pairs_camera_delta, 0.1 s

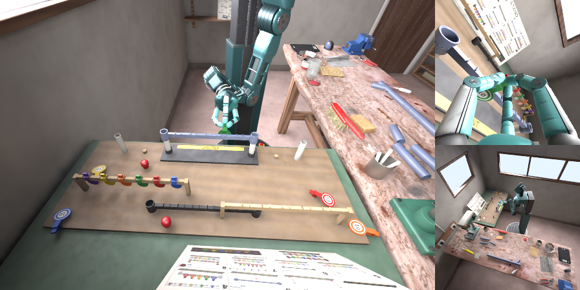R 27 -81 702, -7 79 -61, -87 -35 -36, 7, tips 0 -14 152, 5 3 147, -13 7 152. Base. Camera 612, 1 -71 -71

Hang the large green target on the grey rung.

position x=-1 y=+10 z=+2 rotation rx=-3.1 ry=-0.6 rz=-0.1 grip=-7 thumb thumb_x=-1 thumb_y=+11 thumb_z=-6 index index_x=-3 index_y=-4 index_z=-2 middle middle_x=+12 middle_y=-12 middle_z=-8
